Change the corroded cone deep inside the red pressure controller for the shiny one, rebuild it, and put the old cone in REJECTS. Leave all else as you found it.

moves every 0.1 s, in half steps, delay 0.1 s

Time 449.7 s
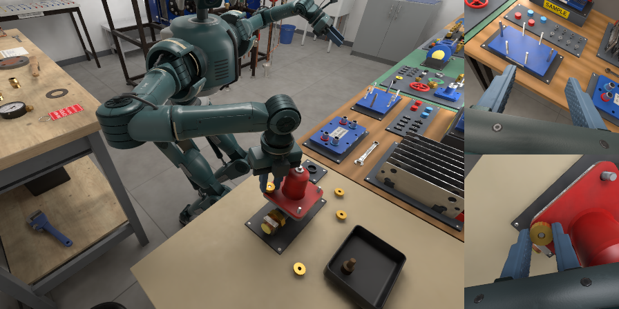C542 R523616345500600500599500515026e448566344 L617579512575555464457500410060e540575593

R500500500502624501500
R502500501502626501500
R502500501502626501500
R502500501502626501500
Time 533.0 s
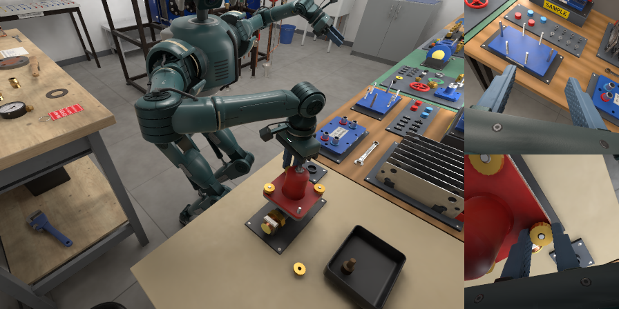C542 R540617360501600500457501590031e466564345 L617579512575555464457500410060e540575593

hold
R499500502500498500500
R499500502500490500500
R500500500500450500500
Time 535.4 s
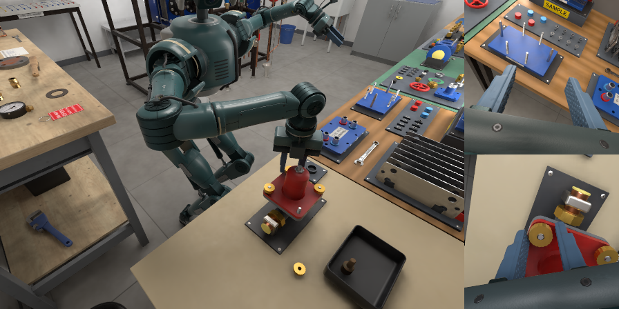C542 R540617361501600500600499491033e466568344 L617579512575555464457500410060e540575593

R500500500498378499500
R500500500498378499500
R500500500498386499467
R500500500500426500500
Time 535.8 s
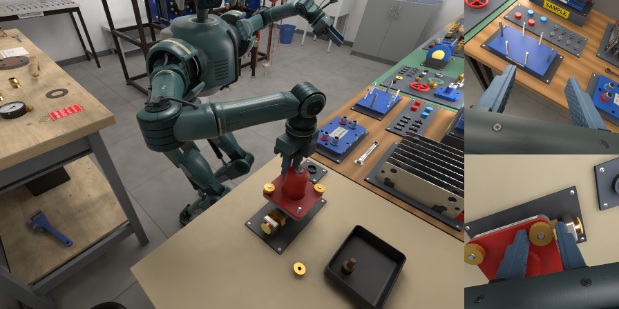C542 R540617360501600500571500570032e466568344 L617579512575555464457500410060e540575593

R500500500500470500500
hold
hold
hold
R500500500500550500500e502492501
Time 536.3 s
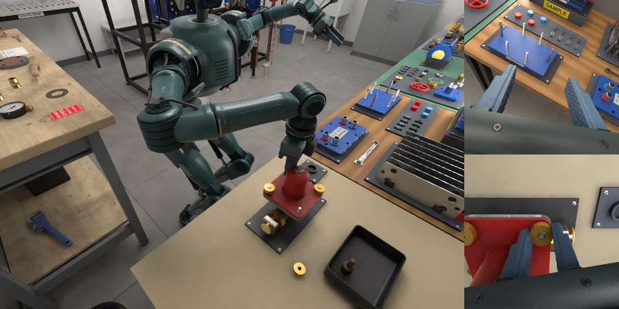C542 R540617360500600500553500585025e466569344 L617579512575555464457500410060e540575593

R500500500502598501500
R500500500502620501500
R500500500502622501500
R502500501502622501500e497492501
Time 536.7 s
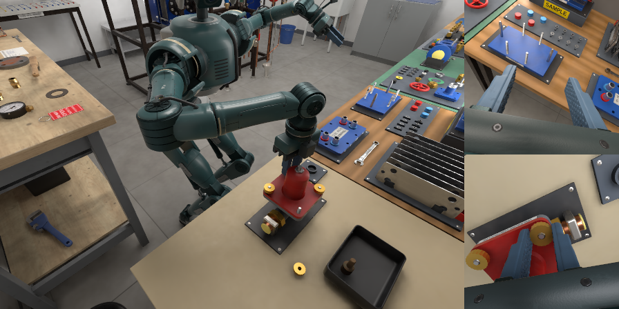C542 R540617360501600500594500534025e466568344 L617579512575555464457500410060e539574593

R502500501504624501500
R502500501504622501500
R502500501502622501500
R502500501502622501500
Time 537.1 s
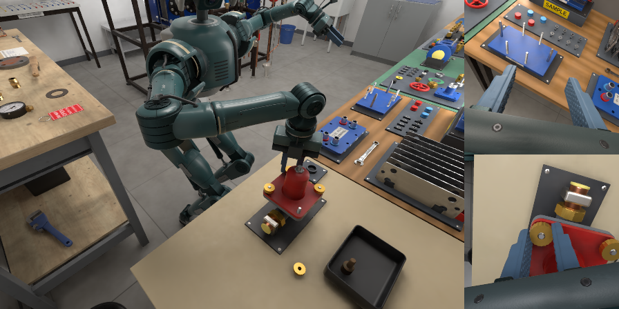C542 R540617360500600500591500459025e466567344 L617579512575555464457500410060e540575593

R502500501502622501500e500494500
R503500499502624501500
R503500499502624501500
R503500499502622501500
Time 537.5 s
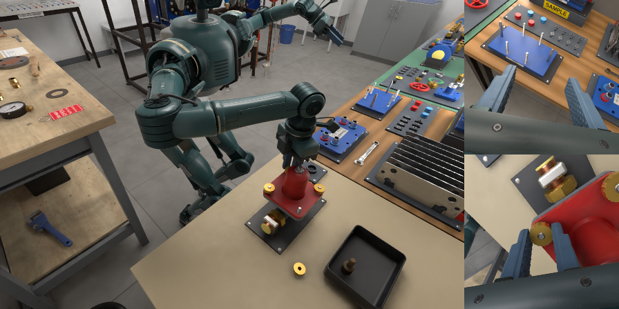C542 R539617360500600500527500404025e466566344 L617579512576555464457500410060e540575593

R503500499503622499500e497492501
R503500499503624499500
R503500499503622499500
R503500499503622499500
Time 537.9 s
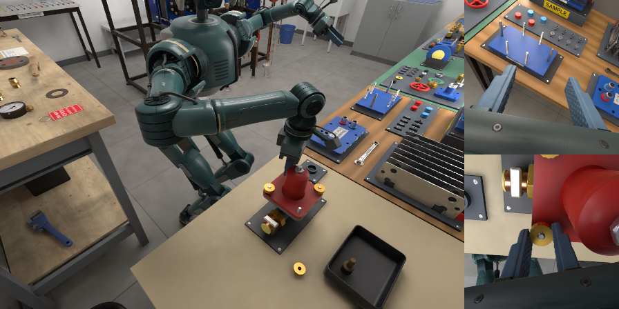C542 R539617361500600500443500418025e466566344 L617579513575555464457500410060e540575593

R503500499503624499500
R503500499503622499500e502496501
R503500497503622499500
R501500496502624501500
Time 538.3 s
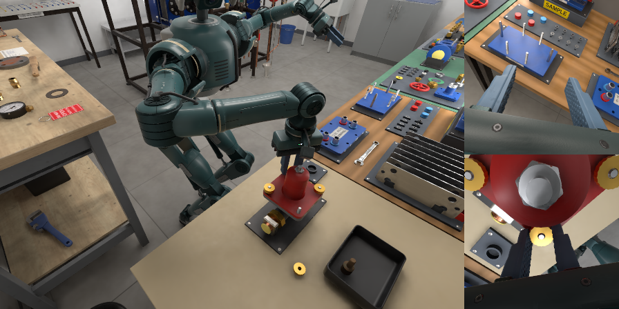C542 R540617361500600500400500491025e466565344 L617579512575555464457500410060e540575593

R501500498502622501500e497490501
R501500498502622501500
R501500498502616501500
R501500498502576501500
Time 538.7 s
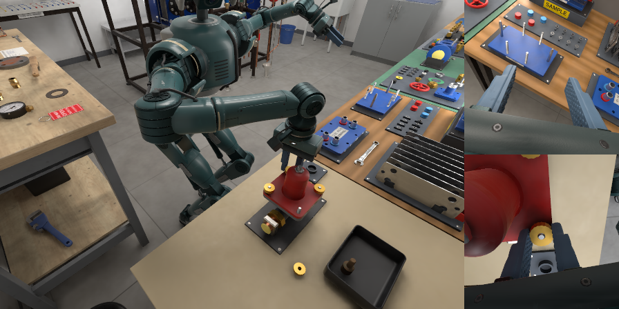C542 R540617361501600500429501570025e466564344 L617579513575555464457500410060e540575593

R501500498500532500500
R501500498500508500500
hold
R501500498500502500510
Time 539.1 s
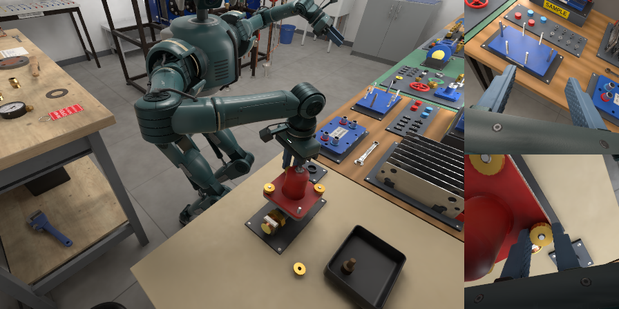C542 R540617361501600500456500590026e466564344 L617579512575555464457500410060e540575593

R501500498500500500508
hold
hold
R499496502500498500500
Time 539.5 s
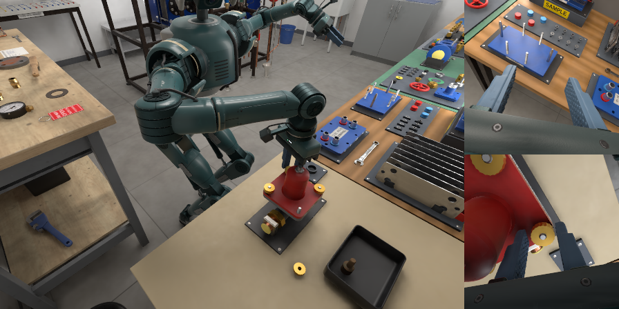C542 R540617360501600500456500590033e466564344 L617579512575555464457500410060e540575593

R500472500500484500500
R501442498500466500500
R501412492498452499500
R501398481498442499504
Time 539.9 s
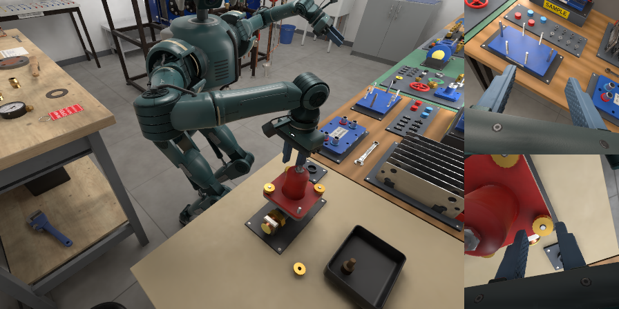C542 R540607360501600500438500579033e466561345 L617579512575555464457500410060e540575593

R500408451498438499500
R499436420500438500500
R499476399498438499500
R499510390497438501500e500502500
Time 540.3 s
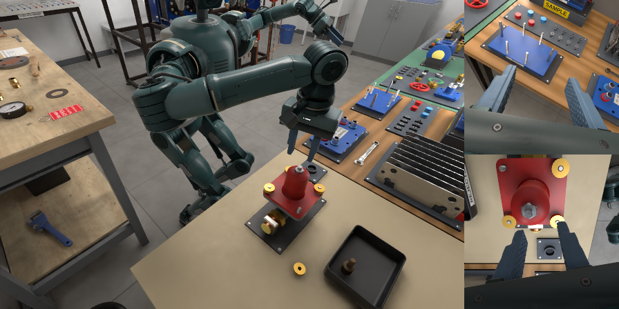C542 R540593348501600501413500550037e467558346 L617579512575555464457500410060e540575593

R499536388497438501500
R500548390498436499500
R499562399496436499500
R499572405496438499500
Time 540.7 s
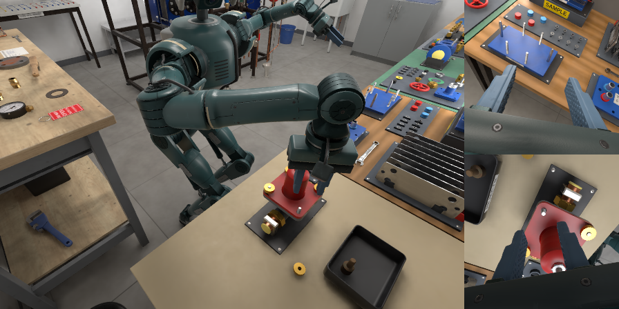C542 R540600326501600502400501506037e468560345 L617579512575555464457500410060e540575593

R499582416496438500500
R499594426496438500500
R501604442498438499500
R499608459498438499500
